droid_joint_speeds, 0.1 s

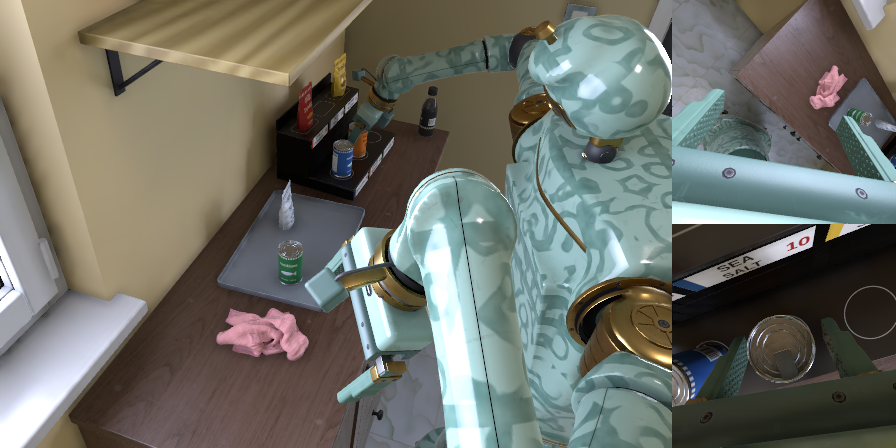R joints 77 103 -84 104 94 -61 -129, 401 -607 892, 36 -17 -92, -44 -90 -1, 71. L joints 100 63 -43 129 -129 137 36, 403 257 1159, 40 -18 -90, 29 -91 30, 110. Torso joints 271. Base. Camera 403 632 1609, 2 -78 -63, -100 -7 5

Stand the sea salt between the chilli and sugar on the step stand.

[0.01, 0.05, 0.06, 0.04, 0.06, -0.08, 0.00, 0.36, 0.00, 0.00, 0.00, 0.00, 0.00, 0.00, 0.00, 0.00, 0.000, 0.000, 0.000, 0.00]
